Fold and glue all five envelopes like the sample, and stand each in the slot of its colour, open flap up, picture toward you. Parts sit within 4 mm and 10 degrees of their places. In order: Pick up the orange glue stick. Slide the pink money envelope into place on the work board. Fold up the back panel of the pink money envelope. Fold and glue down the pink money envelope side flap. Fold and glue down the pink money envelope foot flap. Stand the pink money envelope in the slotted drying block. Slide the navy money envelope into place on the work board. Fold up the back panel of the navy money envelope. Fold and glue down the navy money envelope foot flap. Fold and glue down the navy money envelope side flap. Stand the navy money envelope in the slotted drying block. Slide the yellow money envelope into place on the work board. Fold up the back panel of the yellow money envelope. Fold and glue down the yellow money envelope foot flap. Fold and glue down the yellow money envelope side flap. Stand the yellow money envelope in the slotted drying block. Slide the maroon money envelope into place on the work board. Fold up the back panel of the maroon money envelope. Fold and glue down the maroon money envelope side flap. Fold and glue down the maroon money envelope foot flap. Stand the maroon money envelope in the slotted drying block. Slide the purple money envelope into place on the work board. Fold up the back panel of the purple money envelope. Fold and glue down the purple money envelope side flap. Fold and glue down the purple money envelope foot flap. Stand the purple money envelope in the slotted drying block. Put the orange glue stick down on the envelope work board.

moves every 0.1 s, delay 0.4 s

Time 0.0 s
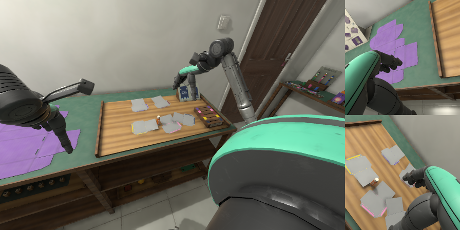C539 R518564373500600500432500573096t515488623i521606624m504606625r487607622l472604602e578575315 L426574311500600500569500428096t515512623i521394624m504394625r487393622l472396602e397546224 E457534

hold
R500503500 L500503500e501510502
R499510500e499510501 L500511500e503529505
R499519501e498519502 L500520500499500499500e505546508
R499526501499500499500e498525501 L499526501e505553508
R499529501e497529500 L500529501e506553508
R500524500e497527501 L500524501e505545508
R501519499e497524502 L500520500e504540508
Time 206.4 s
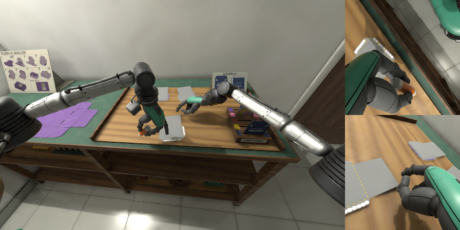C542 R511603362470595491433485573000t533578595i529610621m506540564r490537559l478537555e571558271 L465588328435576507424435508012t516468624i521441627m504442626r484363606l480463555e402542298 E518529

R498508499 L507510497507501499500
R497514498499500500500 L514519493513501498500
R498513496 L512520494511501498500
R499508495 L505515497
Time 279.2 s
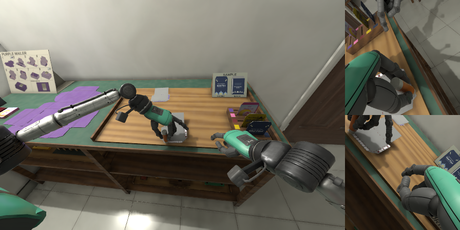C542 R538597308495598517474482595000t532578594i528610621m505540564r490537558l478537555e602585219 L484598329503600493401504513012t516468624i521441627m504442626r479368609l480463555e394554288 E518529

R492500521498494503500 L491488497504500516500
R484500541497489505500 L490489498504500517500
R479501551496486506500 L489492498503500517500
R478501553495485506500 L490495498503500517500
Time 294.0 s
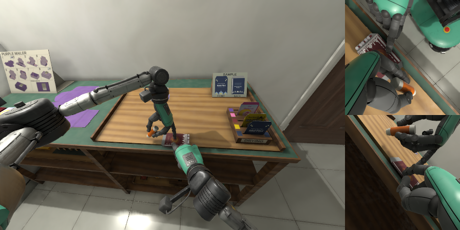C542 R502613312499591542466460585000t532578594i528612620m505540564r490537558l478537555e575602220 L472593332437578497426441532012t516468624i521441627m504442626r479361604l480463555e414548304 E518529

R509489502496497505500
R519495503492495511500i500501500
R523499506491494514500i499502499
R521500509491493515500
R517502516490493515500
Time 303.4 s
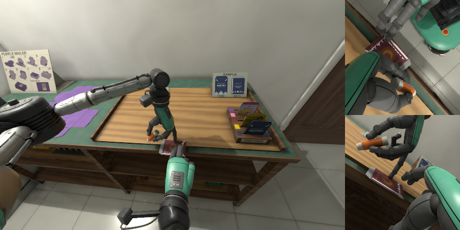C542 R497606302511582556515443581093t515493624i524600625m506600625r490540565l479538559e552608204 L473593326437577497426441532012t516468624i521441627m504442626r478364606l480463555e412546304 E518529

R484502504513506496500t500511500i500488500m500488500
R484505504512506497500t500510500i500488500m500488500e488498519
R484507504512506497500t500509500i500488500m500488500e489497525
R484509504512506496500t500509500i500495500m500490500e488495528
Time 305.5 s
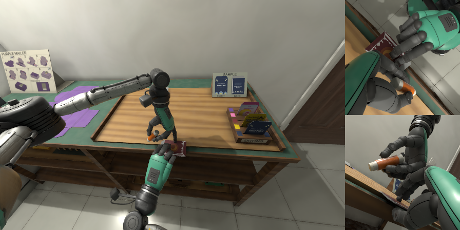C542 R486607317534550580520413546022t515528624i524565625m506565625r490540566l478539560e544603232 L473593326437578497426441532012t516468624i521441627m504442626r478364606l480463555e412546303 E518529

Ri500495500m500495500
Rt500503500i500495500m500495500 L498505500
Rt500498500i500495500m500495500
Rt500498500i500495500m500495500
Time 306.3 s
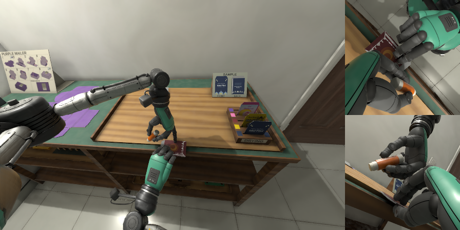C542 R486607317534550580520413546006t515533624i524554625m506553626r490540566l478539560e544603232 L473593326437578497426441532012t516468624i521441627m504442626r478364606l480463555e412546304 E518529

Rt502519493i498492497m498487494r500500497l500500498 L500493500
R501500501t503520492i498491496m499486493l500500498 L499482501
R501497501t503521491i497490495m500486492r500501498l500501498e503498505 L496470502r500502502
R501491500t502522491m499485492r500501498e505496510 L486469503e492480498
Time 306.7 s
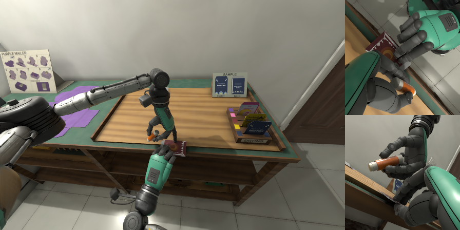C542 R486607317534549580520413545000t515538623i523551624m507553625r490540564l479540558e544603232 L473593326437578497426441532012t516468624i521441627m504442626r478364607l480463555e412546304 E518529

R500483500t502523490i497490495l500501498e506496511 L474476506e483480493
R500472500t503524490i498489496m497485492r500501498e504496509 L467483509e479487489
R500463500t504524489i499488495e501497508 L464486510
R500467499e500497506 L472489508
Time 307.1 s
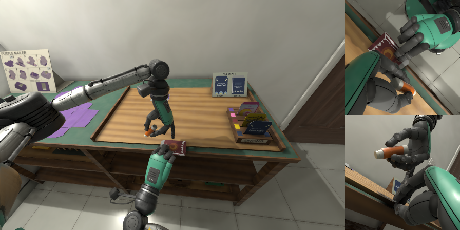C542 R486606317534549580520413545000t516538623i523551624m509552625r490540561l478540555e544602233 L471584326435576497428439533012t516468624i521441627m504442626r476367609l480463555e413544304 E518529

R500483499t503525488i497486493m499485491r500501499 L487495503
Rt503526487m499484490l500500499
Rt503527486 L500500500
Rt504528486i496485492m497483489r500500499
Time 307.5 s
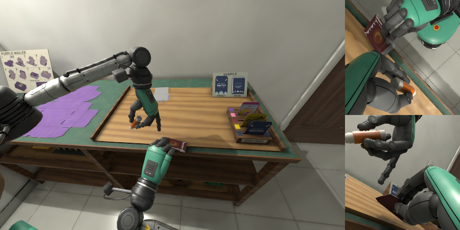C542 R486593317534550580520413546000t515540623i524551625m505551625r490541559l478541553e546600237 L458577330435576497428439533012t516468624i521441627m504442626r477367610l480463555e405537300 E518529

R505491502499498503500e509498505 L500500500
R514477507496494509500t504529485i496484492e522494512
R521466510494491514500t504531484i494486493m497482488r500501499e528494511
R523461511493490515500t504532483m497481488l501501499
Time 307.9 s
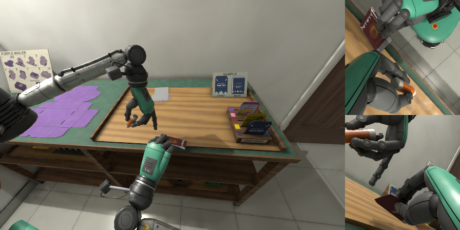C542 R486591317534550580520413546000t515541622i522551625m507551625r490542558l478541553e545600238 L456576330434575497428439533012t516468624i521441627m504442626r477367610l480463555e403537299 E518529

R523461511493490515500t505532482i496483490m497481487
R522461511494490515500t505532482i498480489
R523464511494490515500e516496503 L502500501501500498500
R524467512494490515500t505534480m498481486r500500499e515495504 L506501503502500494500
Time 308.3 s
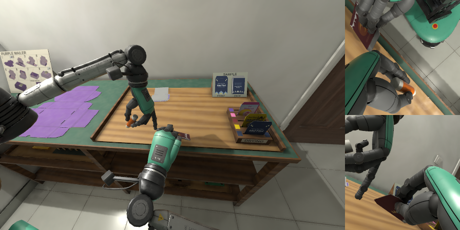C542 R492581320518559579527420553000t515541623i521552625m507551625r490542557l478541552e552598241 L456576330434575497428439533012t516468624i521441627m504442626r477367610l480463555e403537299 E518529

R524472513494490515500e515495503 L509502504503500491500
R525480513493490515500e523492504 L510502504503500490500
R526488513493490515500e535487505 L510502504503499490500
R527493514493490515500e535489499 L511502504503499490500
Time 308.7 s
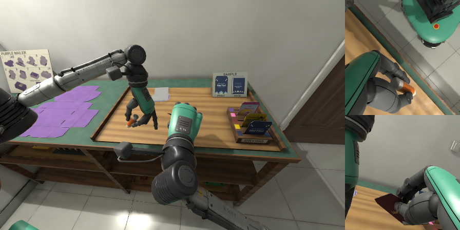C542 R501566325493568573535433565000t516541623i524551624m506550625r490543557l479542552e560597242 L457576331436577497427440532012t516468624i521441627m504442626r477367610l480463555e403537299 E518529

R527496515493490516500e527494493 L511502504503500490500
R527497515493490516500 L510501504504500490500
R527499515494490515500 L509502504504499490500
R527498515494490515500 L509502504503499490500
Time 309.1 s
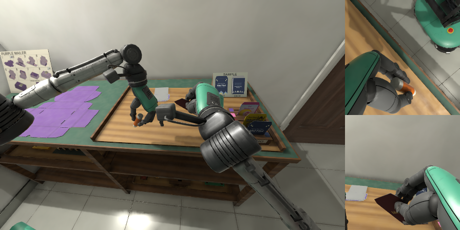C542 R511558330467570564538448576000t516541622i524551624m506551625r490543556l479542551e570594244 L462578333447585500419450529012t516468624i521441627m504442626r477367610l480463555e401538297 E518529

R527499515493490515500 L510502504503499490500
R527498515493490515500 L510502504503500490500
R527498516493490516500 L510502504503500490500
R527498516493490516500 L510502504503499490500
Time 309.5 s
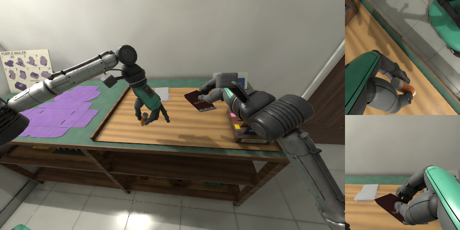C542 R521557336443565551535464586000t516541622i524551624m506551625r490543556l479542551e580591241 L466579335460592505412461526012t516468624i521441627m504442626r477367610l480463555e399539296 E518529

R527499515493491515500 L509503504504499490500
R528499515493491515500 L509503504504499490500
R534500513494491514500t504533481l500500499 L510503504503500490500
R543501510495492513500 L510502504503500490500
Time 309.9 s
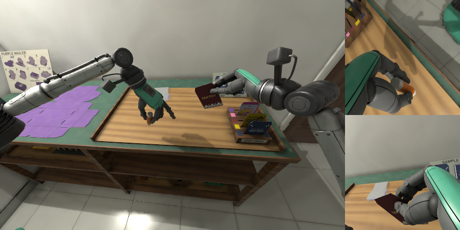C542 R532555342423554535528480594000t516541622i524551624m506551625r490543556l479542551e587588240 L471580337474596509407473524012t516468624i521441627m504442626r477367610l480463555e397540294 E518529

R551504505496495509500 L510502504503499490500
R554505499498497504500 L510502504503499490500
R554509494 L510503504503499490500
R552515493 L509503504504500490500
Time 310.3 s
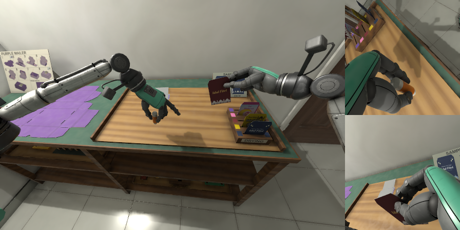C542 R545555347410538519518494598000t515541622i524551624m506551625r490543556l478542551e589584242 L476581339488598513404485523012t516468624i521441627m504442626r477367610l480463555e394541291 E518529

R542527494501500500500 L507502503503500492500
R527540495503500500500
R513539496
R504520498
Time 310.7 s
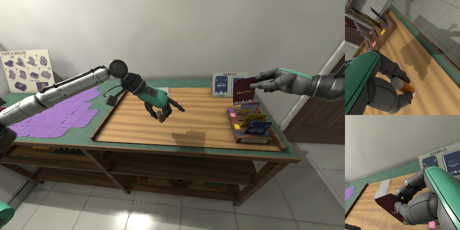C542 R568557346407533514514497599000t515541622i524551624m506551625r490543556l478542551e594581242 L481583341502598518402499521012t516468624i521441627m504442626r477367610l480463555e393543289 E518529

R500504499
hold
hold
R500500500
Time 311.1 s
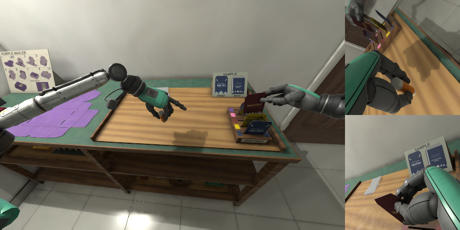C542 R578572344407532515514495599000t515541622i524551624m506551625r490543556l478542551e594584237 L482583341508598520402503521012t516468624i521441627m504442626r477367610l480463555e392543288 E518529

R500501500501500500500
R500506499505501502500
R500512499507502504500
R500513499505502503500
R500509500
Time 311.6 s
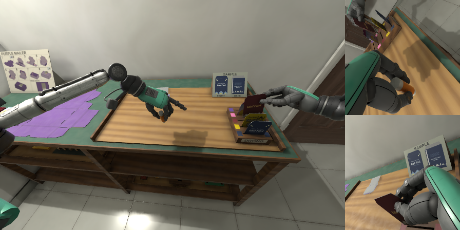C542 R578572344407533515514494599000t515541622i524551624m506551625r490543556l478542551e594584237 L482583341507598520402503521012t516468624i521441627m504442626r477367610l480463555e392543288 E518529

R500504500501500500500
hold
hold
hold
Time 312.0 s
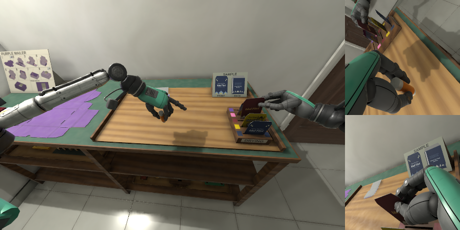C542 R578576344406528519517488598000t515541622i524551624m506551625r490543556l478542551e591588235 L482583341507598520402503521012t516468624i521441627m504442626r477367610l480463555e392543288 E518529

hold
R500499499
hold
R500499499t503533481i494480489m498480487
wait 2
R500502500
R500504500
R499505500500499501500
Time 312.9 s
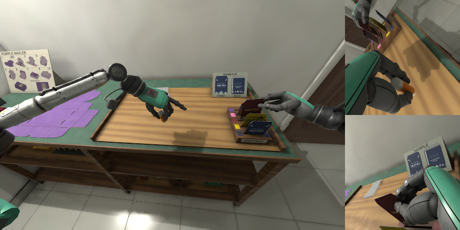C542 R578577344406528519516487598000t515541622i524551624m506551625r490543556l478542551e590588235 L482583341507598520402503521012t516468624i521441627m504442626r477367610l480463555e392543288 E518529

R500505500
R500504500 L500500500
R500503500
hold
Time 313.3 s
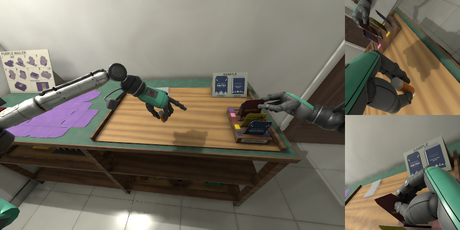C542 R578578344406528519516487598000t515541622i524551624m506551625r490543556l478542551e590588235 L482583341507598520402503521012t516468624i521441627m504442626r477367610l480463555e392543288 E518529

hold
hold
R497501500499500499500
R496502501498501499500
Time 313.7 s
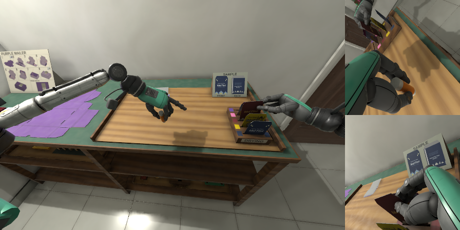C542 R578579344406527519516487598000t515541622i524551624m506551625r490543556l478542551e590589235 L482583342507598520402503521012t516468624i521441627m504442626r477367610l480463555e392543288 E518529

R497503501
R500504500499500501500
R504508500499500505500
R507511501499500509500
R507513501499500509500
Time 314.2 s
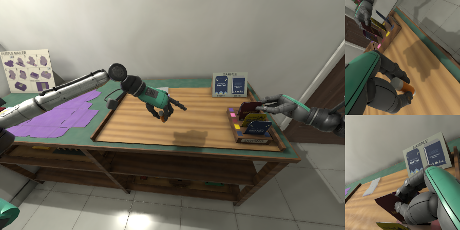C542 R577580345406528519516489598000t515541622i524551624m506551625r490543556l478542551e590589235 L482583342507598520402503521012t516468624i521441627m504442626r477367610l480463555e392543288 E518529

R506511500500500507500
R504508499500500504500
R502506500
hold
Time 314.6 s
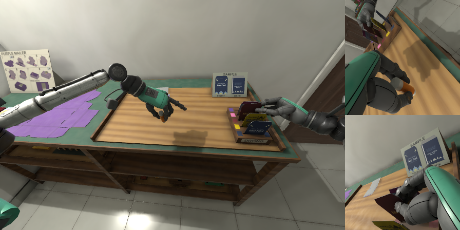C542 R578583345404522518517491598000t515541622i524551624m506551625r490543556l478542551e588589236 L482583342507598520402503521012t516468624i521441627m504442626r477367610l480463555e392543288 E518529

hold
hold
hold
Rt500514493i500499500m500499500l501500500
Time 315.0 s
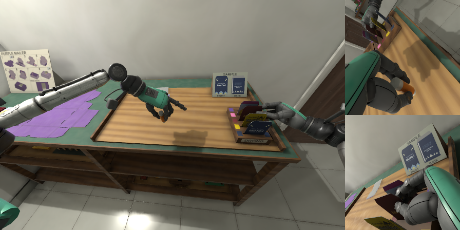C542 R580587345403515518517493598000t515541622i524551624m506551625r490543556l478542551e587590237 L482583342507598520402503521012t516468624i521441627m504442626r477367610l480463555e392543288 E518529

Rt499485500i500499500
Rt499484499i500499500m500499500
Rt499482499
Rt499490500
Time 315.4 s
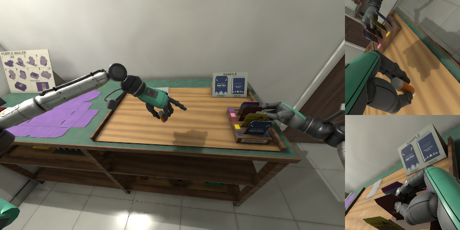C542 R580587345403515518517493598000t515541622i524551624m506551625r490543556l478542551e587590237 L482583342507598520402503521012t516468624i521441627m504442626r477367610l480463555e392543288 E518529

Rt500500502
Rt500505503
Rt500506502
hold
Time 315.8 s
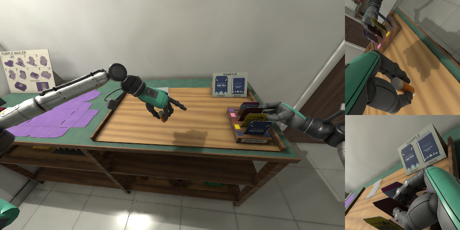C542 R580587345403516518517493598009t514527622i524551625m506550625r490543556l479542551e587590237 L482583342507598520402503521012t516468624i521441627m504442626r477367610l480463555e392543288 E518529

hold
R502500500 L490498490496495504500
R504500501 L479497481492491508500
R508497500 L473496477490490509500
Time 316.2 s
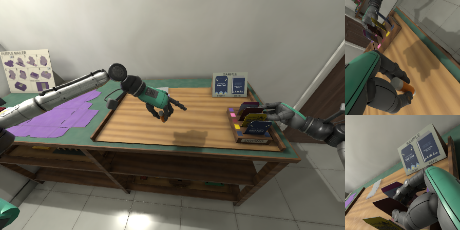C542 R580587345403516518517493598009t514527624i524551625m506550625r490543556l479542551e587590237 L482583342507598520402503521012t516468624i521441627m504442626r477367610l480463555e392543288 E518529

R511495498 L473496478490490509500
R515491498 L474496478489489510500
R518484498 L475496478489489510500
R515470498 L474496478490490510500
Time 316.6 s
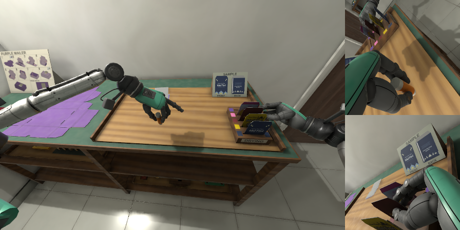C542 R581587345403516518517493598007t514529624i524551625m506550625r490543556l479542551e587589237 L478583337501599514401499515012t516468624i521441627m504442626r477367610l480463555e389542286 E518529

R509459498 L474496478490490510500
R498454500 L474496478489489510500
R490458501 L474497479489489510500
R491474501 L473497479490490510500
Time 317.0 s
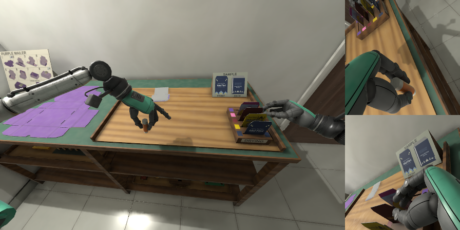C542 R587583345403515518517493598007t514529624i524551625m506550625r490543556l479542551e590586238 L466581327486599498401486500012t516468624i521441627m504442626r477367610l480463555e384539280 E518529

R496490500 L473497478490490509500
L474497478489489509500
L474498479489489510500
L473498479490490510500
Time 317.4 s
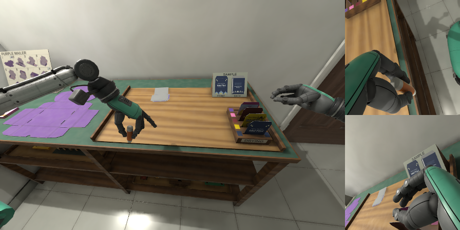C542 R587566345403516518517493598007t514529624i524551625m506550625r490543556l479542551e593583239 L455580317474595480405471488012t516468624i521441627m504442626r477367610l480463555e381536274 E518529

R500500500 L475498480490491509500
L484498487494494506500
hold
hold
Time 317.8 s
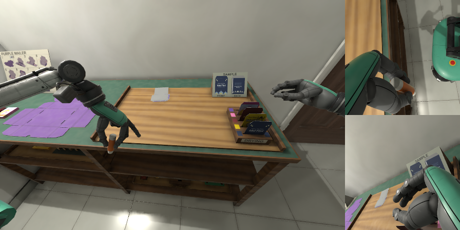C542 R586563345403516518517493598007t514529624i524551625m506550625r490543556l479542551e593583239 L443579307466586462413456479012t516468624i521441627m504442626r477367610l480463555e377533267 E518529

hold
hold
Ri500501500
Rt515504500i502511502m500506502r500499501
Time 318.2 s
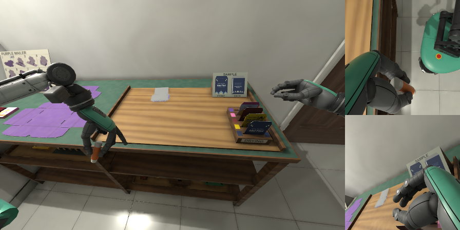C542 R586564345403516518517493598007t514529624i524551625m506550625r490543556l479542551e594583239 L436578301463579451419447475012t516468624i521441627m504442626r477367610l480463555e375531262 E518529

Rt539523492i506548501m501531507r500495514l501498503
Rt550541477i505575486m501571500r497510549l500498528
Rt537555462i504571476m499585483r493559562l491526552
Rt506557456i499548472m497566475r490603529l481572539
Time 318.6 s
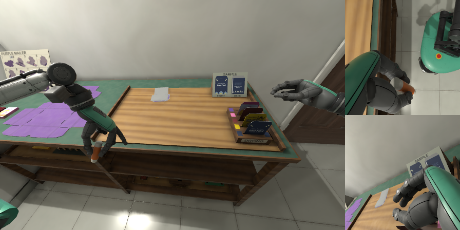C542 R586564345403516518517493598007t514529624i524551625m506550625r490543556l479542551e593583239 L436578302463579452419447476012t516468624i521441627m504442626r477367610l480463555e375532262 E518529

Rt488540469i497522482r494590498l480579512
Rt491517486i497506495m498511490r499548481l485550490
Rt495501501i498496504m499497502r501512491l496514492
Rt498491511i501489510m500451519r502479512l499496502
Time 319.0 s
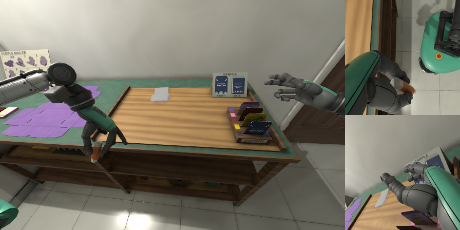C542 R586564345403516518517493598039t569575597i530628611m507628623r486569617l477548593e593583239 L436578302463579452419447476012t516468624i521441627m504442626r477367610l480463555e375532262 E518529

Rt490485516i502479516m501404499r505423512l508459512
Rt480481516i502475516m501404458r507400474l517427489
Rt479484510m500441442r506426445l518432459
Rt484490506i500489505r503471444l515464453
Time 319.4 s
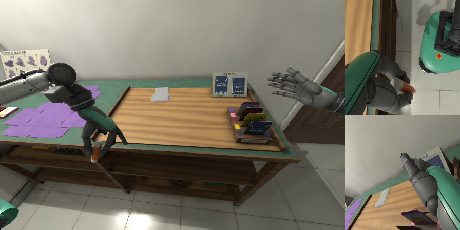C542 R586564345403516518517493598025t559601576i527638603m504644611r482640603l458614594e593583239 L436578302463579452419447476012t516468624i521441627m504442626r477367610l480463555e375532262 E518529

Rt493495501i500496502l507494472
Rm500500493l500500493
Rm500501495l500502496 B500500501
Rm500501496 B503501511
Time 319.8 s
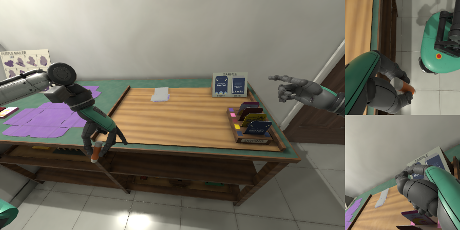C542 R586564345403516518517493598000t537582594i529613620m505540575r490537575l477537574e593583239 L436578302463579452419447476012t516468624i521441627m504442626r477367610l480463555e375532262 E518529

Rt500499500 B508502527
Rl500500499 B514503545
L499501502499500500500 B517504556
B518504559
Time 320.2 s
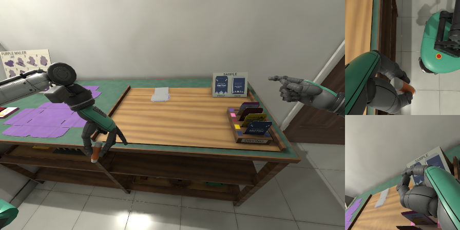C542 R586564345403516518517493598000t533579595i529610621m505540565r490537559l478537557e593583239 L436578302463579452419447476012t516468624i521441627m504442626r477367610l480463555e375532262 E518529

B516504554
L500499498 B512503541
B507502523
hold
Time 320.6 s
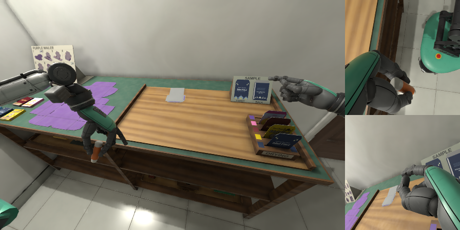C542 R586564345403516518517493598000t533578595i529610621m505540564r490537559l478538555e594583236 L436578301463579451419446476012t516468624i521441627m504442626r477367610l480463555e377532264 E518529

hold
hold
hold
hold
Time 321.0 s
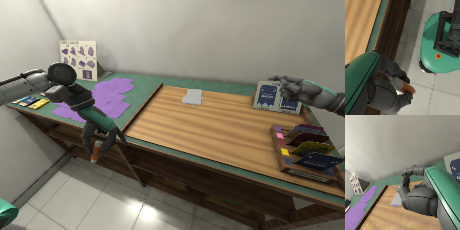C542 R586564344403516518517493598000t533578595i529610621m505540564r490537559l478538555e594583239 L436578301463579451419447476012t516468624i521441627m504442626r477367610l480463555e376532262 E518529

R490500507501500493500 L521500500500506500500
R481500513502499485500 L542499499500513500500
R477500517502499482500 L552500499500516500500
R478501517502499482500 L549500499500515499500
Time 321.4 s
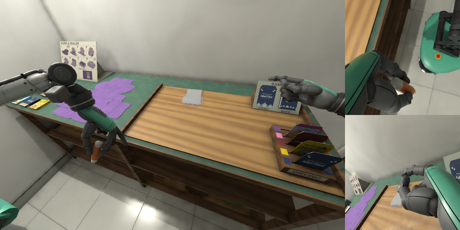C542 R586564345403516518517493598000t533578595i529610621m505540564r490537559l478538555e593583239 L436578301463579451419447476012t516468624i521441627m504442626r477367610l480463555e375532262 E518529

R477500516502499482500 L530499499500509499500
R476500515502499482500 L510499499500503500500
R475499515502499482500
R476500516503499482500 L499500499
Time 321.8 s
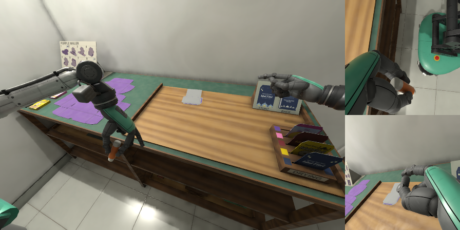C542 R579565350408534518514487598000t533578595i529610621m505540564r490537559l478538555e593581242 L452578301454579458416446491012t516468624i521441627m504442626r477367610l480463555e382537276 E518529

R476501516503499482500
R476501516502499482500
R476501516502499482500
R475502516502499482500
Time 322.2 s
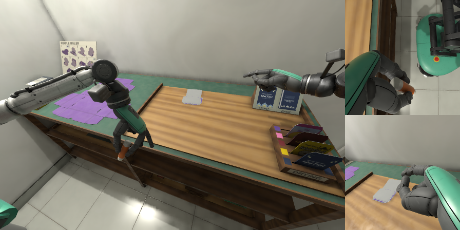C542 R569566357420557517508482598000t533578595i529610621m505540564r490537559l478538555e593577248 L457578302452579461416447495012t516468624i521441627m504442626r477367610l480463555e387540283 E518529

R474505517502499482500
R473509518503499482500
R471515519503499482500
R470521520502499482500
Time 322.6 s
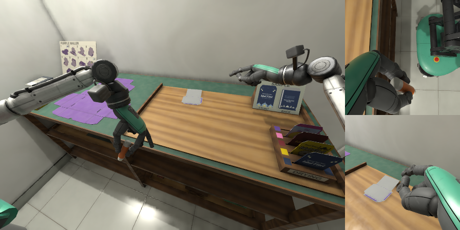C542 R560567364437575518501477597000t533578595i529610621m505540564r490537559l478538555e590572254 L457578301452579461416447495012t516468624i521441627m504442626r477367610l480463555e387540283 E518529

R469527521502500483500
R468532521503500484500
R468535521503499484500
R469536521503499485500
